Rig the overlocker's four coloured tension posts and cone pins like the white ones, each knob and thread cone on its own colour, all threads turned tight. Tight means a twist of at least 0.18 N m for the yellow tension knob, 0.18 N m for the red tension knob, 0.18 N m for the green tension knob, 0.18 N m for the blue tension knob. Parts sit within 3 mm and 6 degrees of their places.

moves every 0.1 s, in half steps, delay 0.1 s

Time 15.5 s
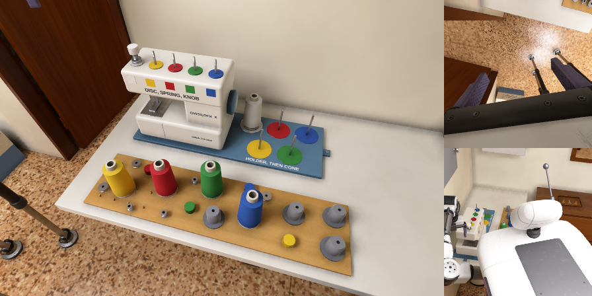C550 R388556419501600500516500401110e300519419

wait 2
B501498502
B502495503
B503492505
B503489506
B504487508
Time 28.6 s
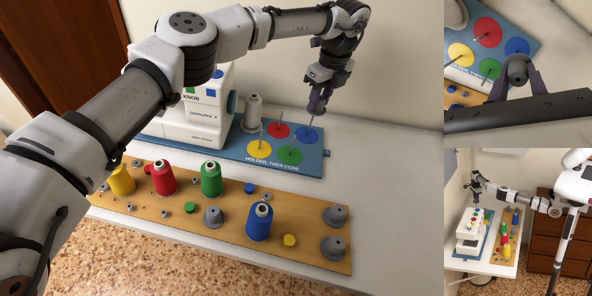C550 R562616384500600500588500547033e483548340

hold
hold
R498512500
R498524500
R498528500
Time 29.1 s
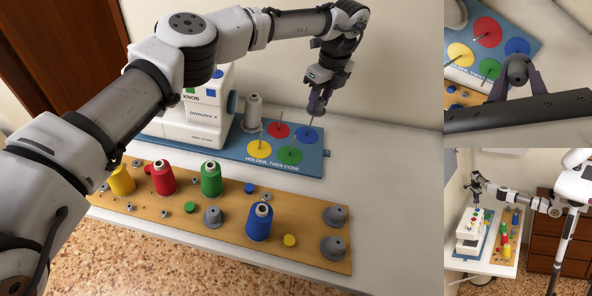C550 R562617384500600500588500547033e483549340

R500522500
R500516500
R500514500
R500510500
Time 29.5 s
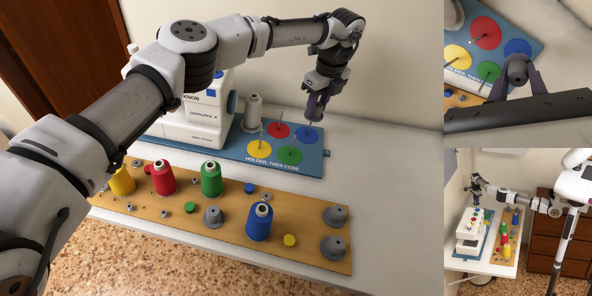C550 R561622384500600500588500547033e483552340

hold
hold
hold
R500518500
R500540500
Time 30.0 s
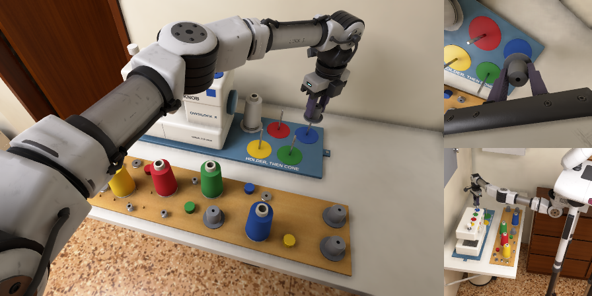C550 R561622384500600500588500547033e483552340

R500558500
R500564502e507528493
R500560502
R500552500
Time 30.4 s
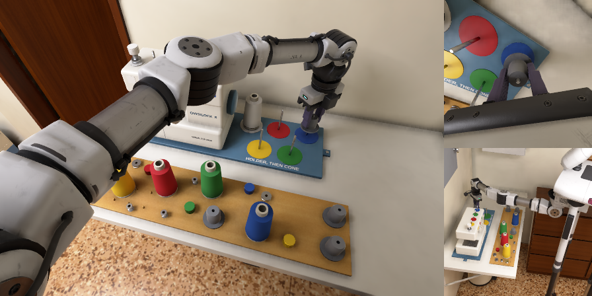C550 R561634384500600500588500547033e485557339

R500536500
R500522500500500500511
hold
R500502500
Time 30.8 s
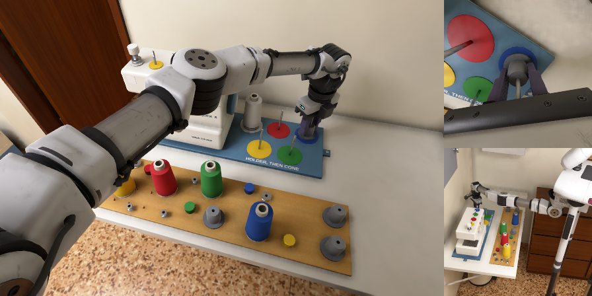C550 R561641384500600500588500547033e486562338

hold
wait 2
R500478500
R500454498
R501424492500502500500
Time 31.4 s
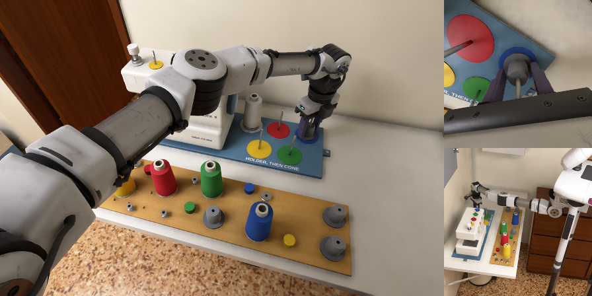C550 R561640384500600500588500547044e486561338

R500410478500508500500e476444517
R501410454500512500500
R500426428500516500500
R502452405500518500500e463456514
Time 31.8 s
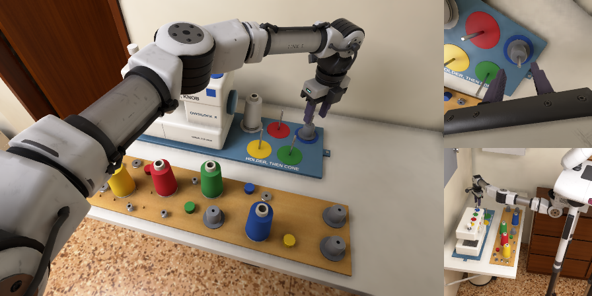C550 R562623380500600501590500543044e481551341

R503472395498520500500e473464509
R504492387498518502500e482476504
R504502387498518500500e490488503
R504512387500518500500e496492500
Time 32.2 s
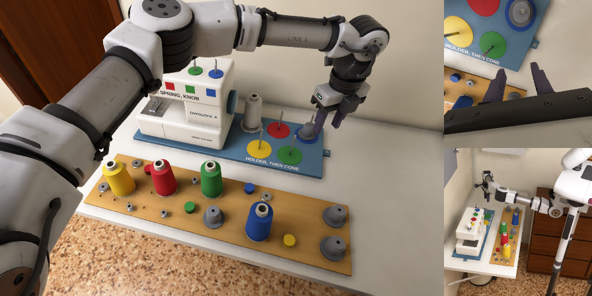C550 R563616356500600501595500530044e474543343

R504518389498518500500e504496498
R504524389498518500500
R505526391498518500500
R505530397500520500500
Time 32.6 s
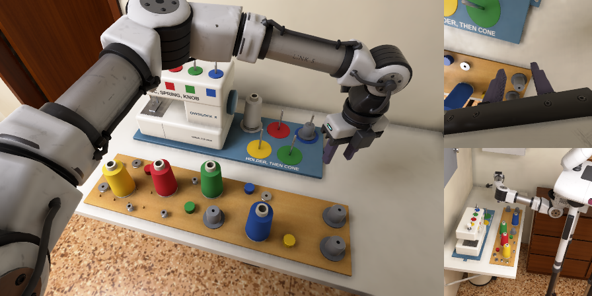C550 R563619337500600500598500519044e475543343

R504534405500518500500
R503534429500514500500e525510491
R501528456500510500500
R502522480500506500500
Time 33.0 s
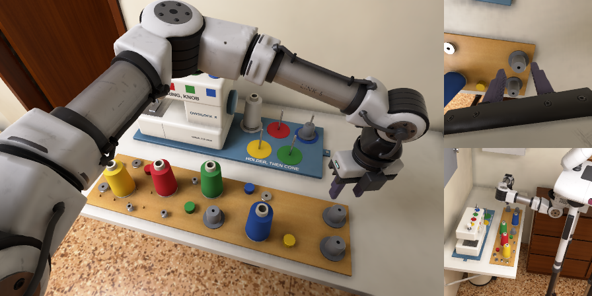C550 R564625318500600500600500507044e479545341

R499518492
R500510500
hold
hold
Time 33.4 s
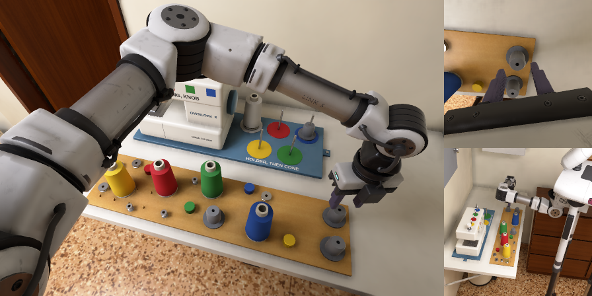C550 R564629315500600500600500504044e480547341

hold
Re508478495
Re517442486
Re526414475
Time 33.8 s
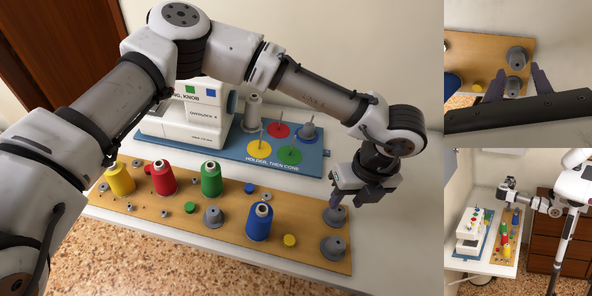C550 R564629315500600500600500504044e482542340

R500500498e531408467
R500500498498500500500e534410458
Re533418454
R502498502e533426450
